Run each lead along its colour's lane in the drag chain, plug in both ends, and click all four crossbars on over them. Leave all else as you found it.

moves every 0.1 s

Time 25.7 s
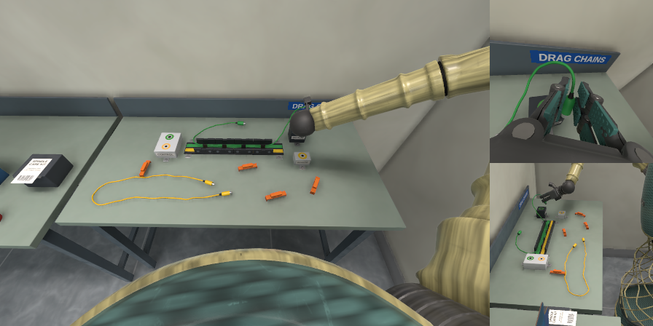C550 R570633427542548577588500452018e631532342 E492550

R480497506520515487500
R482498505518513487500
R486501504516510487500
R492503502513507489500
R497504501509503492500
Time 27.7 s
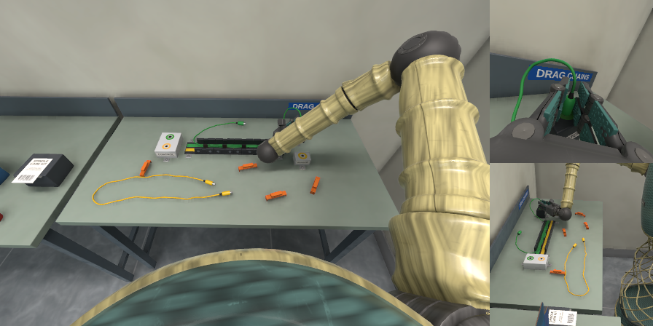C549 R561641431566501575575500434019e597548367 E492550

R501516500
R501515501
R501508501
R501500501
R500499501
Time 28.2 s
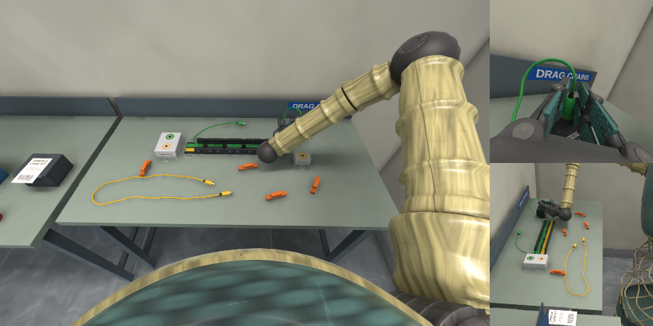C550 R561640430566501575575500434018e598548366 E492550

R500499500
hold
hold
R500499500499500500526
hold
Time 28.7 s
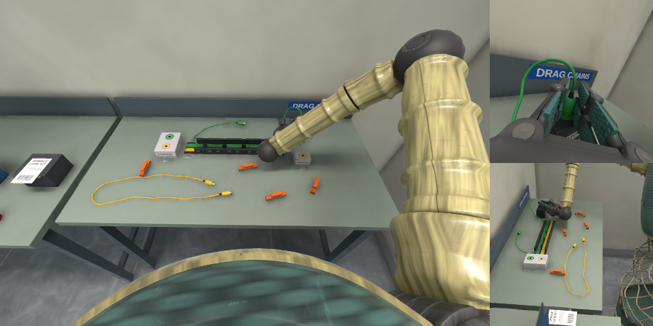C550 R561640430566503575575500434022e598547365 E492550

hold
hold
R498497498
R496493495
R492487492
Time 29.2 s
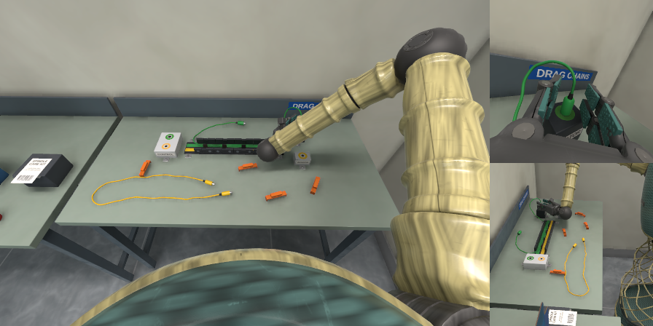C550 R560639429565503575576499434045e598546365 E492550

R488482489
R483483492497501498500
R480489500492503495500
R478496507484505491500e464481506
R478499511476507487500e442466506
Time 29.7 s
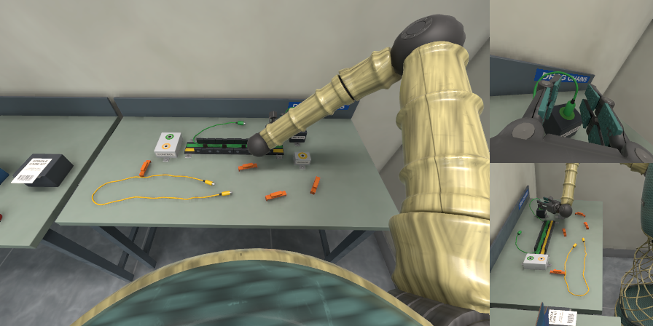C550 R552633428569508572572486433045e590539366 E492550

R477499511471507485500e429457502
R477498510468506486500e437464498
R478499510466505488500e460480498
R479500511465504491500
R479501512465502494500
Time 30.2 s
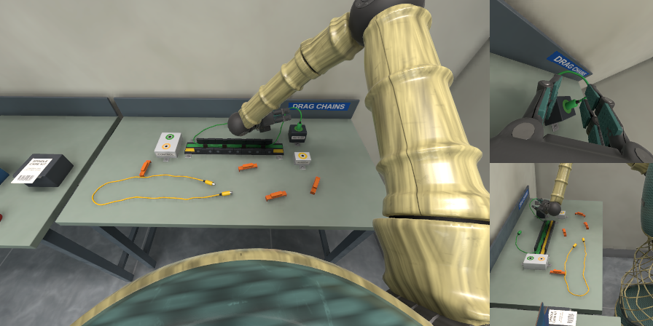C550 R540633434580528554557434451045e564526367 E492550

R477500511465500495500
R477500511466497497500
R478500511466495500500
R478500512467494502500
R477500512468492504500
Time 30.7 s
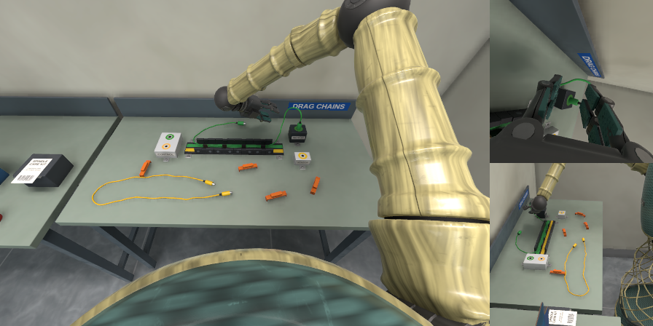C550 R528633440579554531555417503045e560528368 E492550

R477501511469489507500
R478502511470487509500
R478502512472486511500
R477503512474484512500
R477504512477482514500
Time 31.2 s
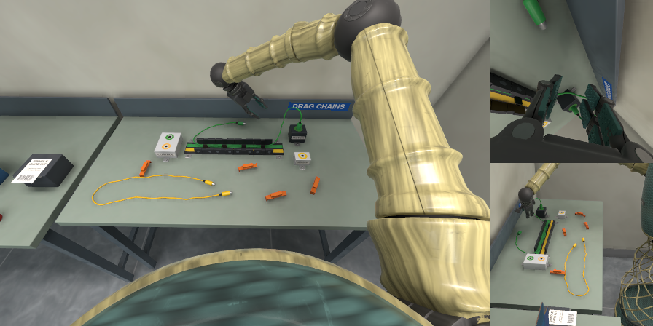C550 R516634447561578512560444557045e562535370 E492550

R477504512480481516500
R478505511482480517500
R478506511484478518500
R478507512487477519500
R478507512490477520500
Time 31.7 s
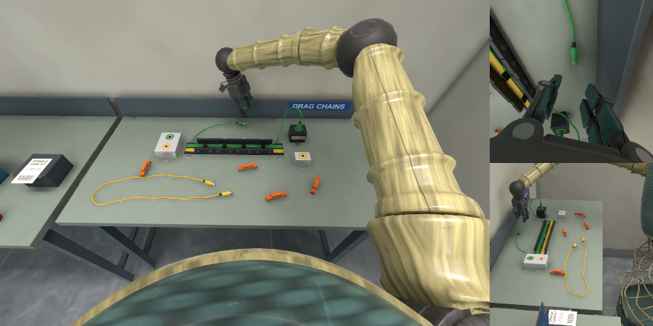C550 R504637453531595501542486589045e567546372 E492550

R478507511493478519500
R478508511496481516500
R480508510498487511500
R484507507500493507500
R490504504500497503500
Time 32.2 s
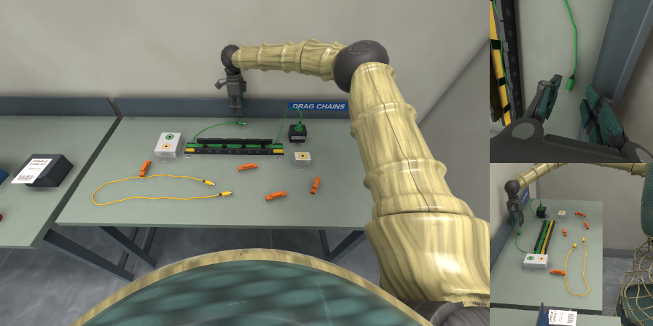C550 R493641459506600499516500599045e569555374 E492550

R496501502
hold
hold
hold
R500505499
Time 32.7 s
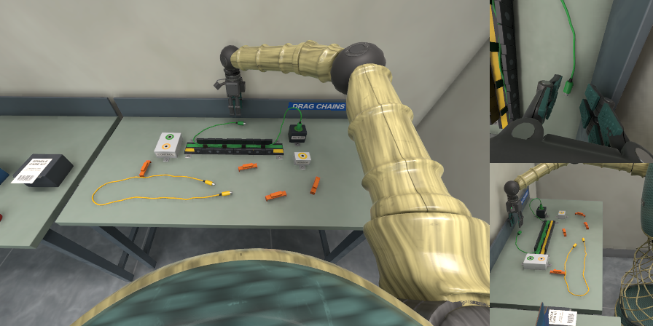C550 R492641460505600499516500599045e568556374 E492550

R500513499
R501524499500501500500
R501532499
R500531499501501500500
R500525499
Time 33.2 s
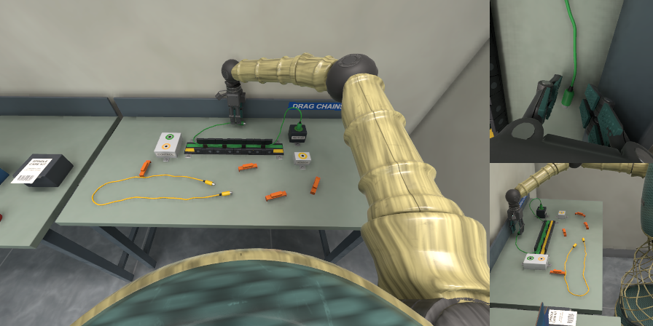C550 R492655459505600499517500599045e567563375 E492550

R500518499
R500513499
R500507500
hold
hold
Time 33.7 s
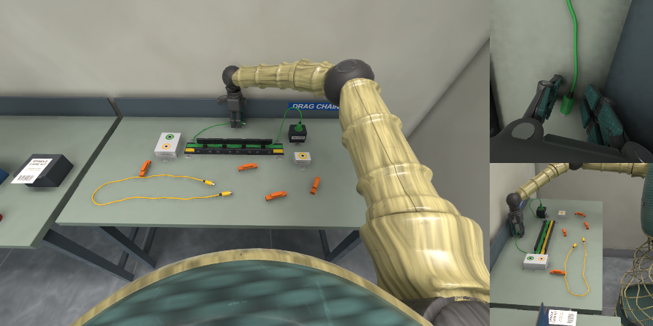C550 R492660459505600499517500599045e567566375 E492550

R499500500500500500460
R499500500500500500460
R499500499500500500460
R500501500500500500473
hold
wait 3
